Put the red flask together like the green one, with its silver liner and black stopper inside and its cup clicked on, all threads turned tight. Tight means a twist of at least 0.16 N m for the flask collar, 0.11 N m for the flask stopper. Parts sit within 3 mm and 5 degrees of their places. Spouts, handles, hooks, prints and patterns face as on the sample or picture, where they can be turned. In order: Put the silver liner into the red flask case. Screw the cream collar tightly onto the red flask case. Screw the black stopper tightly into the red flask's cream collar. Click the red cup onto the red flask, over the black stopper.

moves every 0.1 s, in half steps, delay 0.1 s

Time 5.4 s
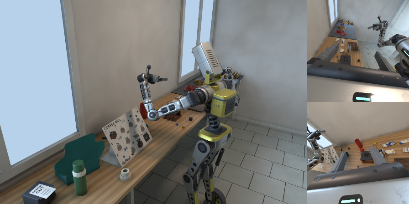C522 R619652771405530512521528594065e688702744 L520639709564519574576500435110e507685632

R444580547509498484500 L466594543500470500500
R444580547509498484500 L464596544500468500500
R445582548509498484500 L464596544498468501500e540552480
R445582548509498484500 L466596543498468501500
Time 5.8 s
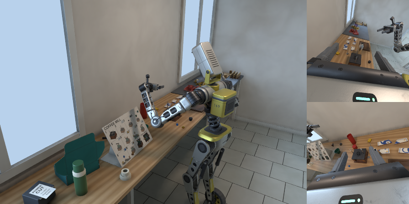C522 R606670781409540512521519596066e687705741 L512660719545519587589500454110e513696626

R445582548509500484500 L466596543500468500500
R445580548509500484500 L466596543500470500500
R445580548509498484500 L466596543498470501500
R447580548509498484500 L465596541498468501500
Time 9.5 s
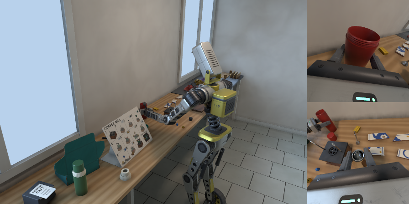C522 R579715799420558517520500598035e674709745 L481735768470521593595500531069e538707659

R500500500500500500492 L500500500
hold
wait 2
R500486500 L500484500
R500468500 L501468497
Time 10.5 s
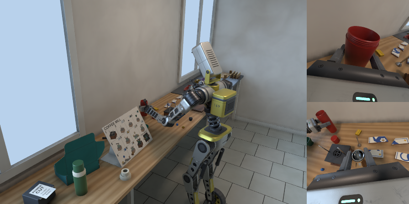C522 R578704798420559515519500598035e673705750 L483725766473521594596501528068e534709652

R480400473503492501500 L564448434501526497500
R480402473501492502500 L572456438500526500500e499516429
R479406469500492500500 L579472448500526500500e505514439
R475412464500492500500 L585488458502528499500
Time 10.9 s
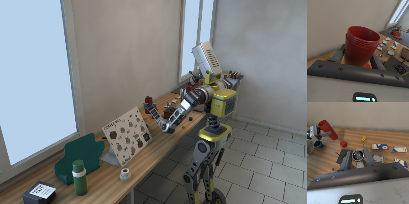C522 R575683792419558511514500599035e667698759 L496713752489521597599500511068e534714635

R471424457501492502500 L593508468502528499500
R467436452501490502500 L600522477502526499500
R462448445500490500500e443478519 L604532482500526500500
R455458437500492500500 L603536486500526500500
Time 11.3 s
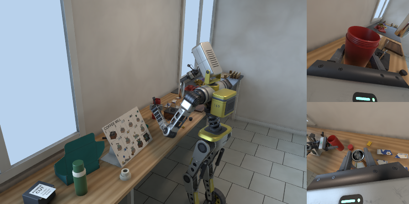C522 R568666783419558506508500600035e657690767 L516714745508521597600500491068e537717625

R448472429501492502500 L593536487500524500500
R446482423501492502500 L581530489501520497500
R443490420498492501500 L556520491499514498500
R440496417498492501500e433496489 L534510495500508500500
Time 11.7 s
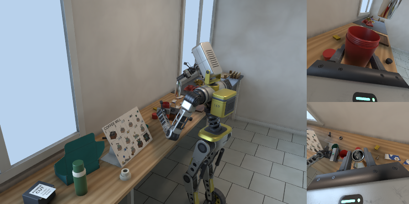C522 R558660768419558501501499600035e644687769 L537722742525521594597500474068e542719621

R439498413500490500500e429498484 L516506497
R441498412501490502500e430496481 L504502499500502500500
R442500416500492500500e434496480
R447504425500494500500e442496478 L498498501
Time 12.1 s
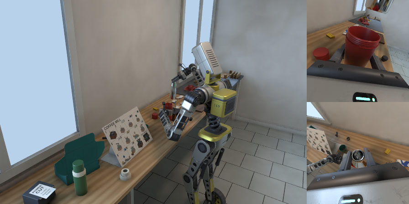C522 R545659749419558496495500600035e629686766 L541724741529521593595500470068e543719621

R464516449500494500500
R482526472
R494524489
R499516496
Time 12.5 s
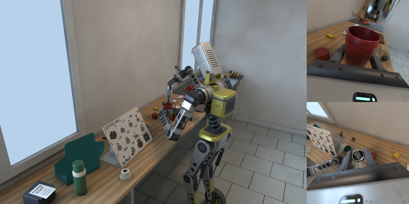C522 R536662737419558493491500600035e621687762 L541723741529521593595500470068e543719621

R500508500
hold
hold
hold
hold
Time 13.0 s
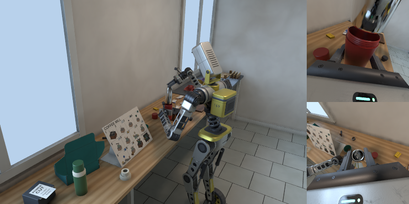C522 R536665737419558493491500600035e622688761 L541723741529521593595500470068e543719621

R501502504
R503506503
R503514503
R501520502
R500530500
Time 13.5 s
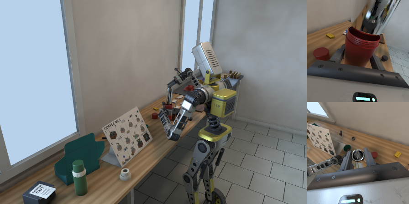C522 R537666738419558493491500600035e624689761 L541723741529521593595500470068e543719621

R500542500
R500558500
R500572500
R502582499
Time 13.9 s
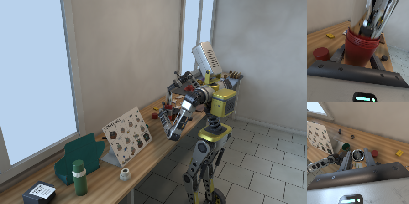C522 R536676738419558493491500600035e629695759 L541723741529521593595500470068e543719621

R502586499
R500578500
R500568500
R500550500e523524480
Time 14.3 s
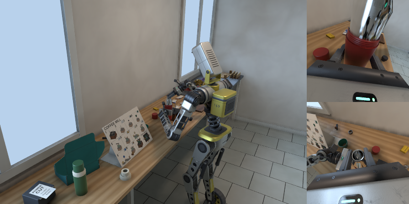C522 R536694738419558493491500600035e638703755 L541723741529521593595500470068e543719621

R502534499
R500520500
R500512500
R500506500
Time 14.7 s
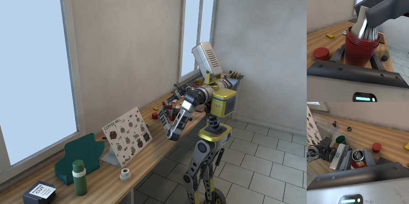C522 R536702738419558493491500600035e642707752 L541723741529521593595500470068e543719621

hold
hold
B499500502
B498500508
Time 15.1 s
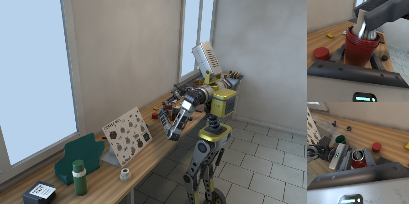C522 R536703738419558492491500600035e643707752 L541724741529521593595500470068e543719621

B497500516
B496500524
B494500532
L499498498 B492500540
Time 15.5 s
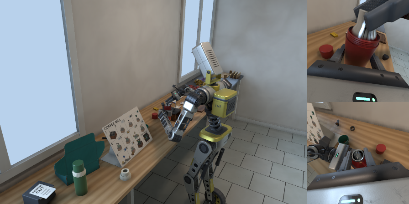C522 R533703732420558488485500599035e639707752 L538724736524521595597500476068e545719616

L499498498 B491499548
R499500498 B490499555
B489499560
L499498498 B488500565
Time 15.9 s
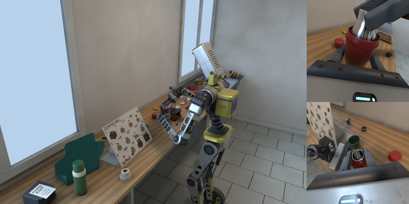C522 R525703715422558476470500595035e628707751 L529724719509521597600500491068e554719604

R501500497 L499498498 B487500570
B487499575
B486498578
B486499580
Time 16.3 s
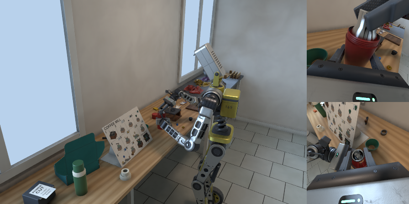C522 R520703692428558462453500588035e612707746 L523724697491521597600500509068e571719587

B485499581
R499500498 B485499582
B485499582
B486499580
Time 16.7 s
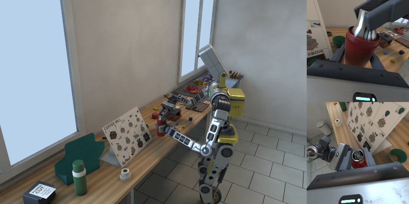C522 R519703658442558443430500572035e595707737 L521724664464521591593500537068e595719573

B486499578
B486499575
B487499572
B488499567
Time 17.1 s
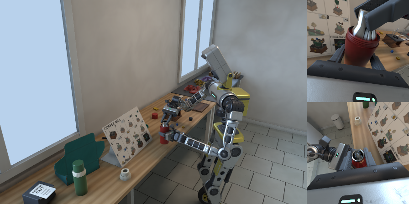C522 R525703633455558432417500556035e581707725 L525724640446521582583500555068e620719565

R501500502 B489499562
R501500502 B490500556
B491500549
B492500542
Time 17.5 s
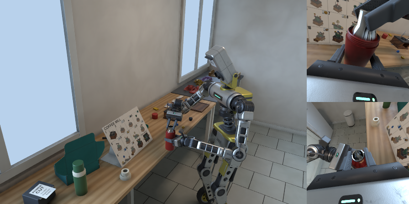C522 R536703610470558424407500537035e572707713 L535723616430521568570500571068e641719563

B493499535
R499500503 L499500503 B495500527
B497500518
B499500510
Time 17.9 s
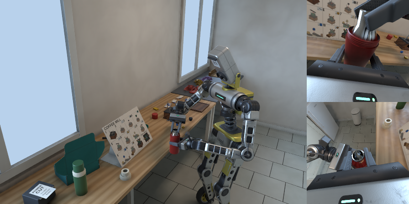C522 R543703601477558422404500528035e569707705 L541723607424521561562500578068e654719564

B502500506
B511500512
B524500526
B537501542
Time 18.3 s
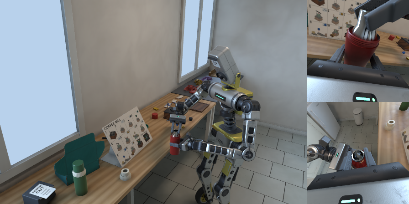C522 R542703596480558421403500524035e566707702 L540723602422521558560500580068e655719564

B548503554
B555504563
R501500497 L501500497 B560504568
R501500497 B561504570
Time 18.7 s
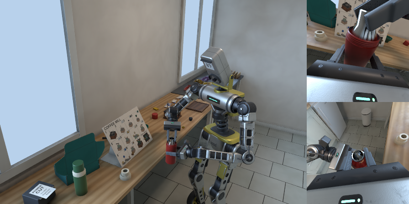C522 R534703568494558419400500507035e542707679 L531724573413521544545500589068e651719556

B560503568
B555503563
B547503554
B537502542
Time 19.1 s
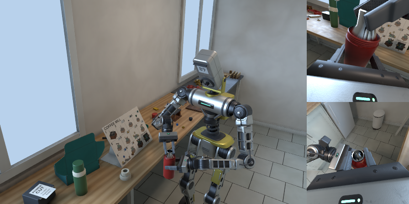C522 R530703533510558419401500487035e515707643 L527724538406521526527499596068e648719545

R501498504 L501496502 B525501529
B512500514
R499498504 L499496504
hold
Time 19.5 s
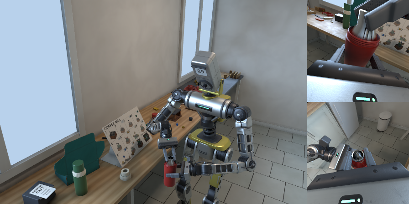C522 R531703521516558420402500480035e506707625 L527724525404521519519499598068e647719540

hold
hold
hold
hold
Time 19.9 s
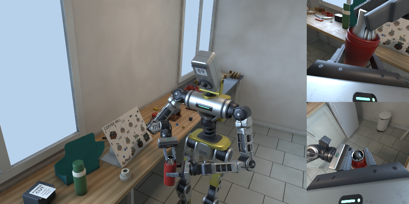C522 R531703522516558420402500480035e506707626 L527723526404521519519500598068e647719540

R500500500500500500518
L500500500
hold
hold
R501496502
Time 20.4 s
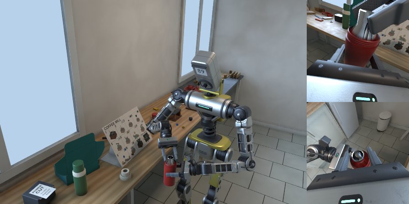C522 R531703521516558420402500480053e506707625 L527723526404521519519500598068e647719540

R499488511
R494476521
R488460534
R476460542507496502529
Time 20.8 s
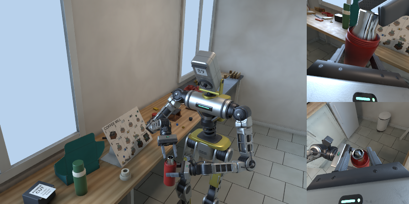C522 R530700524516558420402500480053e505706626 L527724526404521519519500598068e647719540

R448484539516490505500
R422512533526484508500
R410532528529482511500
R408544529530482513500
